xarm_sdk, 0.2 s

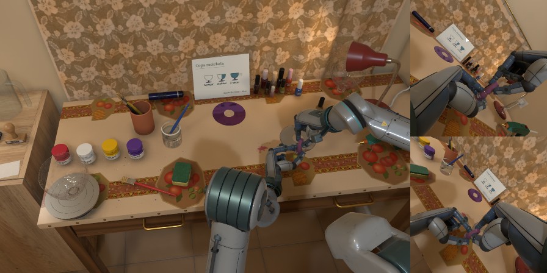R 523 -54 908, -1 0 -100, 90 44 -1, 0, tips 15 37 122, 16 60 122, 7 32 70, -8 29 64, -17 31 57. L 523 -50 863, 42 -91 -2, -91 -42 2, 12, tips 15 -32 122, 24 -57 122, 7 -60 122, -8 -29 64, -17 -31 56. Camera -84 227 1654, 65 -1 -76, -4 -100 -2
right.set_servo_cartesian([522.7, -54.1, 908.2, -179.4, -0.1, 116.1])
right.set_gripper_position(0)
right.move_thumb(15.3, 36.8, 121.9)
right.move_index(16.1, 59.8, 121.8)
right.move_middle(6.6, 32.5, 69.5)
right.move_ring(-7.8, 28.8, 64.4)
right.move_little(-17.1, 31.0, 56.6)
left.set_servo_cartesian([522.9, -50.3, 862.9, 124.1, -88.3, -9.1])
left.set_gripper_position(106)
left.move_thumb(15.0, -32.1, 121.8)
left.move_index(23.6, -57.4, 121.8)
left.move_middle(7.0, -60.0, 122.2)
left.move_ring(-8.1, -28.9, 64.2)
left.move_little(-16.9, -31.2, 56.4)

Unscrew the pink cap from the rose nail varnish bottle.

right.set_servo_cartesian([523.0, -54.2, 908.1, -179.4, -0.1, 116.0])
right.move_thumb(15.3, 34.8, 121.9)
right.move_index(16.1, 61.8, 121.8)
right.move_middle(6.6, 32.6, 69.4)
right.move_ring(-7.9, 29.1, 63.4)
right.move_little(-16.7, 31.1, 57.3)
left.set_servo_cartesian([522.7, -50.4, 863.0, 124.6, -88.3, -9.7])
left.set_gripper_position(0)
left.move_thumb(17.0, -49.9, 114.9)
left.move_index(22.7, -50.8, 119.7)
left.move_middle(6.1, -51.2, 118.3)
left.move_ring(-8.6, -29.2, 62.5)
left.move_little(-16.2, -31.2, 57.3)
